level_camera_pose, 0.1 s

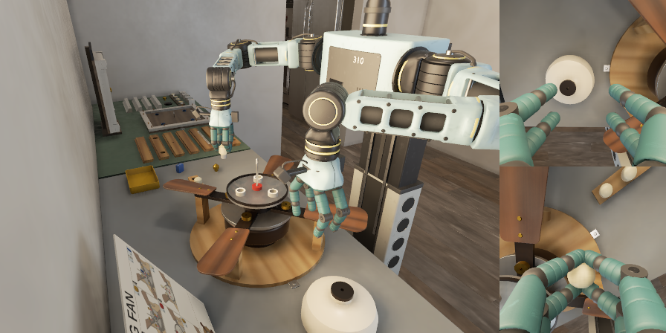R -89 418 950, 1 100 -1, 18 1 98, 0, tips 20 -3 130, 19 6 131, -19 4 128, -19 -6 129. L 123 371 508, 0 100 0, -42 0 91, 55, tips 19 36 131, 19 -35 131, -19 -35 131, -19 36 130. Base. Camera 631, 0 46 89, 100 1 0
R478604487501600499518501598000t500500500i500500500m500500500r500500500 L531593377500600500458500591055t500500500i500500500m500500500r500500500 B500500500

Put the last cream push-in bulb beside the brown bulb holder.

R468613500500600500518500598000t499525483i500462469m500468475r500534474
